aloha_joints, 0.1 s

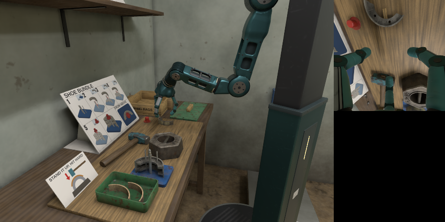R joints -44 3 107 -33 -73 -131, 411 231 120, 17 8 -98, -98 8 -16, 84, tips 0 -51 152, 43 25 153, -43 25 152. Torso joints 781. Base. Camera -413 839 501, 74 -58 -35, -62 -79 -2
[-0.775, 0.057, 1.871, -0.582, -1.276, -2.283, 0.57, 0.000, -0.051, 0.152, 0.043, 0.025, 0.153, -0.043, 0.025, 0.152, 0.781, 0.000, 0.000, 0.000]

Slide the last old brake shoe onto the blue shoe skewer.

[-0.650, 0.155, 1.739, -0.578, -1.342, -2.286, 0.57, 0.000, -0.051, 0.152, 0.043, 0.025, 0.153, -0.043, 0.025, 0.152, 0.781, 0.000, 0.000, 0.000]
